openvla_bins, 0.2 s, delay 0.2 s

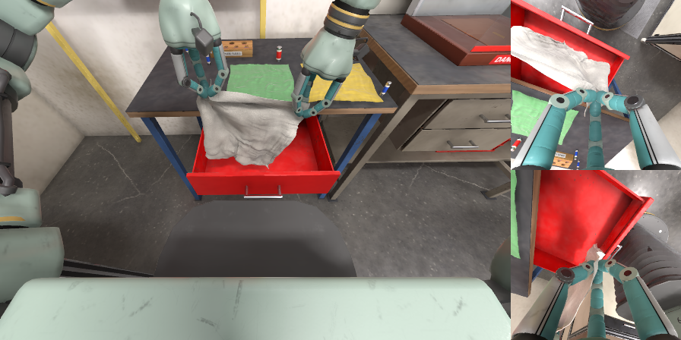R 110 -141 406, -18 56 81, -2 82 -57, 0, tips 0 -6 148, 8 6 149, -6 6 148. L -103 -168 372, 1 56 83, -57 68 -46, 1, tips 0 8 144, 8 -2 143, -8 -6 144. Base. Head 0 55. Camera 1189, -1 -57 -82

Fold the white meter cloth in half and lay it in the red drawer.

130 127 125 128 132 123 30 128 128 128 128 128 128 128 128 128 130 131 132 129 127 124 0 128 128 128 128 128 128 128 128 128 128 128 128 128 128
